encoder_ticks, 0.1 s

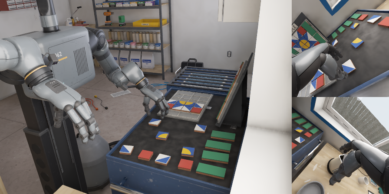R joints 55 138 -56 130 -67 42 -165, 418 -333 272, 0 0 -100, 100 0 0, 96, tips 17 -13 122, 29 106 123, 6 107 125, -18 107 121. L joints -10 39 -36 143 -5 -83 49, 402 166 48, 3 2 -100, -100 -1 -3, 54, tips 17 -12 124, 27 -82 125, 6 -82 124, -13 -40 67. Torso joints 782. Base. Camera 845 -728 597, -43 80 -42, 89 45 -7
2675,3619,1411,3531,1285,2525,172,96,17,-13,122,29,106,123,6,107,125,-18,107,121,1930,2497,1641,3678,1991,1101,2606,54,17,-12,124,27,-82,125,6,-82,124,-13,-40,67,782,0,0,2048

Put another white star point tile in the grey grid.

2676,3620,1411,3532,1285,2524,172,96,17,-13,122,29,106,124,6,107,125,-18,107,121,1931,2489,1622,3669,1978,1102,2612,53,17,-12,124,27,-82,125,6,-82,124,-13,-40,67,782,0,0,2048
